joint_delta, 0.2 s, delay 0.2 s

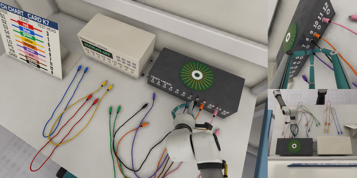R joints 119 73 -119 102 -119 39 46, 717 -390 59, 77 0 -63, -63 1 -77, 6, tips 0 -6 197, 10 4 199, -11 4 199. Torso joints 264. Base. Camera 386 -288 724, 40 21 -89, 47 -88 0

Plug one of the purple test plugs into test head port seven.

R510475481470513483499494t500507498i484493494m516493494 T498 B500500500
